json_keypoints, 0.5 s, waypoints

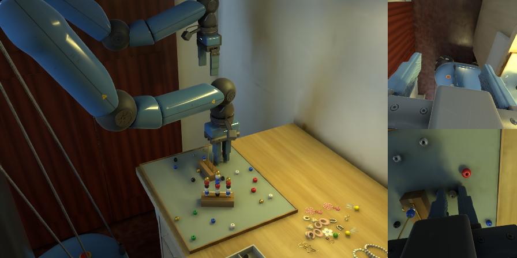R 552 -107 28, 0 0 -100, 100 5 0, 20. L 645 204 197, 0 0 -100, 0 -100 0, 94. Base. Camera 141 -957 695, 30 80 -51, 93 -37 -3
{"right": {"points": [552.8, -106.7, 148.1, 532.5, -107.5, 28.1, 572.3, -105.6, 28.0]}, "left": {"points": [645.4, 203.8, 316.5, 645.3, 146.8, 196.5, 645.3, 260.8, 196.5]}, "base": [0.0, 0.0, 0.000]}

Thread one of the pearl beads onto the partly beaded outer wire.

{"right": {"points": [551.6, -105.3, 142.8, 537.3, -106.6, 22.8, 566.1, -105.3, 22.8]}, "left": {"points": [645.3, 203.7, 316.5, 645.2, 146.8, 196.5, 645.2, 260.8, 196.6]}, "base": [0.7, 0.2, 0.000]}
